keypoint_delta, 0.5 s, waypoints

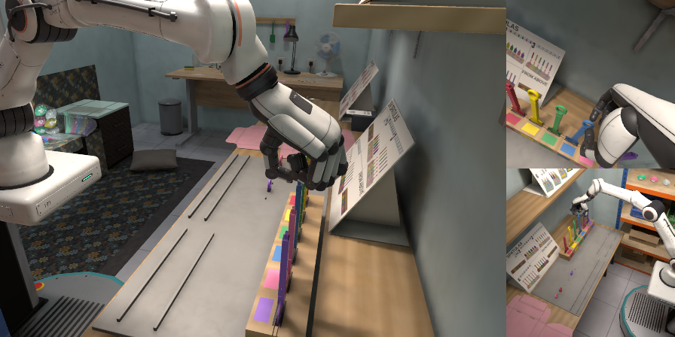R 91 284 553, -1 98 18, 97 5 -24, 8, tips 24 46 154, 25 88 157, 9 62 105, -14 57 94, -30 55 84. Base. Camera 1315, 1 42 91, 100 -3 0

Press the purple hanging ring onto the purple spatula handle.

R480460530504500499496500501t500500500i500500500m500500499r500500500l500501500 B500500500
